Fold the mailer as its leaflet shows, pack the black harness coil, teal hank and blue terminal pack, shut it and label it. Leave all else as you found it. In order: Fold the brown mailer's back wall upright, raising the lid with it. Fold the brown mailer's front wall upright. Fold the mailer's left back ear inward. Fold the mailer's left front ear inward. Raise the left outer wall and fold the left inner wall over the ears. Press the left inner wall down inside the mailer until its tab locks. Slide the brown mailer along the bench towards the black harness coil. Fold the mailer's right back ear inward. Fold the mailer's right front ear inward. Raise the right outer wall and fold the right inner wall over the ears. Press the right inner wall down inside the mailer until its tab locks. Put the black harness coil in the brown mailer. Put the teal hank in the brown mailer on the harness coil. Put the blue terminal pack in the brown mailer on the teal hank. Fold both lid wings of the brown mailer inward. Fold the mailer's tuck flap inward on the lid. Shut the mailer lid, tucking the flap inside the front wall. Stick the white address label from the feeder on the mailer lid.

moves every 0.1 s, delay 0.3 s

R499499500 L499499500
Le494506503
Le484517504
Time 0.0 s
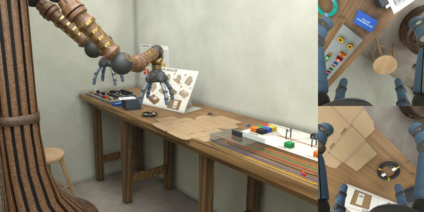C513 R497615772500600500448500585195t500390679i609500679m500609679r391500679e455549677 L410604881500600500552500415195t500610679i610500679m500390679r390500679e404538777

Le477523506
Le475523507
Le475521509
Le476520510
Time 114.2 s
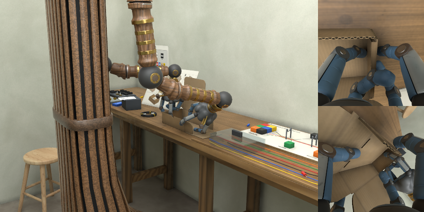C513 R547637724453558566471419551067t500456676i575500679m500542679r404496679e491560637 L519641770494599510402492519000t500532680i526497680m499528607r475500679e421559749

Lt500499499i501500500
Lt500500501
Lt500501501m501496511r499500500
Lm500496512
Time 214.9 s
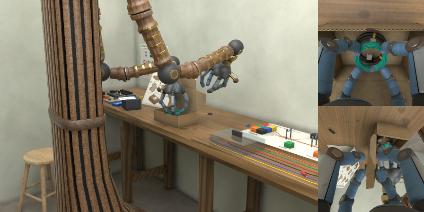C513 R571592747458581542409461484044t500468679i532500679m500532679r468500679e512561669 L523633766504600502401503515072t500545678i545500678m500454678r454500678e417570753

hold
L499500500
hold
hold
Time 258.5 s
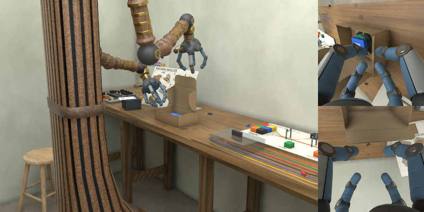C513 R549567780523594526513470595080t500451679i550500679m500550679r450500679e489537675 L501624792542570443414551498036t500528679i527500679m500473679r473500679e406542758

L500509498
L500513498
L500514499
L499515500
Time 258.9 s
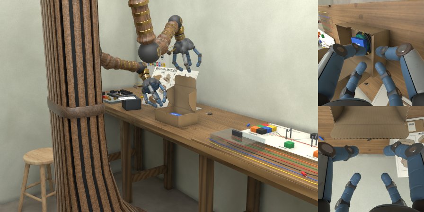C513 R547568785531593522511473596080t500451679i550500679m500550679r450500679e489537677 L501627792542570442414551498037t500528679i528500679m500472679r472500679e407542758

L499514499
L499510499501500501500
L500509497i496503499m496501500
Lm495503499
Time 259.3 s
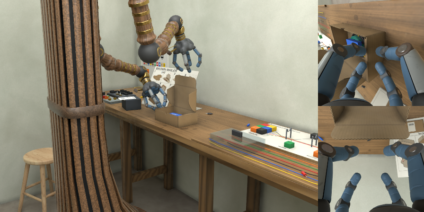C513 R547568785531593523511473596080t500451679i550500679m500550679r450500679e489536677 L501632792543569442414551498038t500528679i531498680m503471679r472500679e410541759

Li493506498m494504499
Lm493504499
Li492507498m492505499
Li491508498
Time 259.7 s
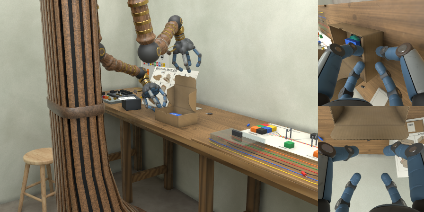C513 R546568785531593523511473596080t500451679i550500679m500550679r450500679e489536677 L501632793543569441414552498040t500528679i533496680m505469679r472500679e411541759

R501499498 Li490508497m491505499
Li490508497m490505499
Li489509497m489505499
Lm489505499
Li488509496m488505499
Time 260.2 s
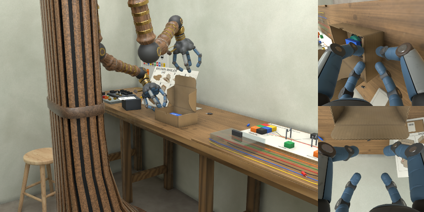C513 R547568785531593523511473596080t500451679i550500679m500550679r450500679e490537677 L501632792543568441414552498039t500528679i532497680m504470679r472500679e412541759

R500501499 Lm488505499
R500508499 Li488510496m487505499
R500514498 Lm487505499
R498514496 Li487510495
R495510495499500501500 Lm486505499
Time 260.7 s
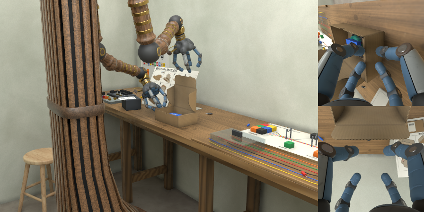C513 R547570785531593523511473596080t500451679i550500679m500550679r450500679e489537677 L501632792543568441415552498037t500528679i531498680m503471679r472500679e412541759

R491507492 Li487510495
R488506490499500502500t500499500 Lm486504499
R486507489498500503500 Li486510494m485504498
R487509490498500503500t500497501
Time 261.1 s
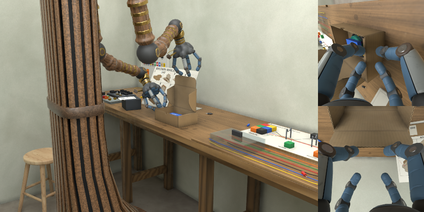C513 R545574783530593522512474596079t500452679i550500679m500550679r450500679e487537675 L501632792543568441415552498037t500528679i530499680m502472679r472500679e412541759

R488511491498500503500t500496501i502498500
R488513491498500504500 Lm485504499
R488515491498500504500t500495502i503497501 Li486510494m485503499
R489517492498500504500
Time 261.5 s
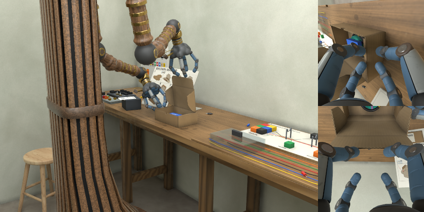C513 R539576778526595518513478597078t500453678i548502678m500550679r450500679e485538673 L501632792543568441415552498037t500528679i529499679m501472679r472500679e412541759

R489519492498499504500t500499501i499499500m500496499r504500499 Li486511494
R491520493499499503500t500503500i494500499m500492498r508500498
R492519493499500503500t500504500i493500499m500492498r508500498
R491517493499500503500t500504500 Lm485503499
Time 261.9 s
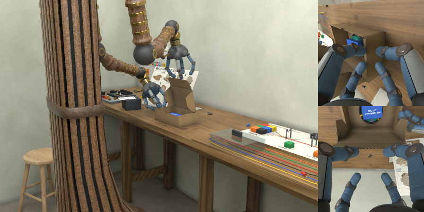C513 R533579775520597514514484598079t500451678i548500678m500550679r450500679e485538672 L501632792543568441415552498037t500528679i529499679m500472679r472500679e412541759

R491516494499500504500t500497502i506500502m500506502r494500502
R492516494498500505500 Lm485502499
R494517495497500505500t500496502 Li486511493
R496516496497499505500t500496501
